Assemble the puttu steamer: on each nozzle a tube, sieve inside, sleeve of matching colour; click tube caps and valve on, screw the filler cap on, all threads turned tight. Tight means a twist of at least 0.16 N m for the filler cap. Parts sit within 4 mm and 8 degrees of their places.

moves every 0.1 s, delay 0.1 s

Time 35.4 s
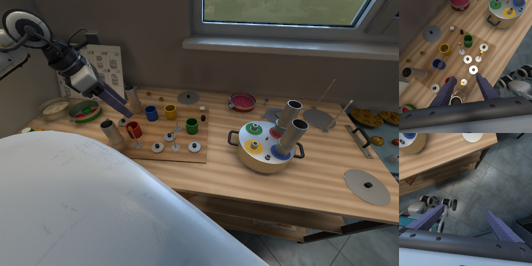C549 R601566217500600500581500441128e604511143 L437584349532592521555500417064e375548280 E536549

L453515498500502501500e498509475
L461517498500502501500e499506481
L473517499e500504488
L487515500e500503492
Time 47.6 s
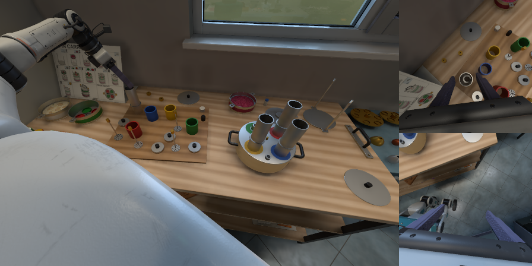C549 R601566217500600500581500441128e604511143 L418594410529593524564500423064e398535319 E536549

hold
hold
L501507500
L501514500
L501520500
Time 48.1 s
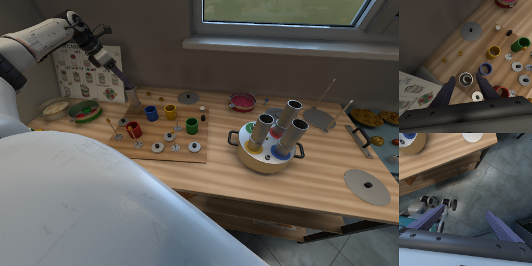C549 R601566217500600500581500441128e604511143 L418597410529593524564500424064e398536319 E536549

L501522500
L500518500
L500511501
L500505500
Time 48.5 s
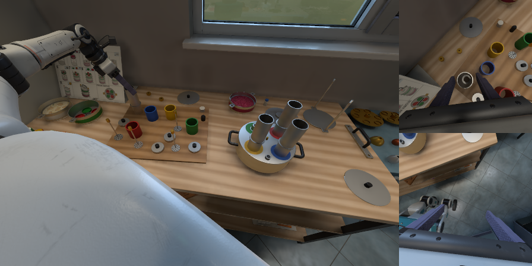C549 R601566217500600500581500441128e604511143 L418605410529593524564500424064e398537319 E536549

L500501500
hold
L500500500500500500473
hold
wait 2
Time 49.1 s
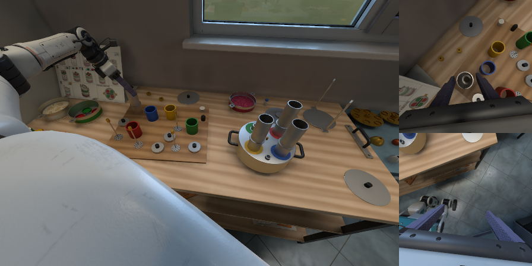C549 R601566217500600500581500441128e604511143 L418605410529593524564500424064e398537319 E536549

hold
hold
hold
hold
L500491500
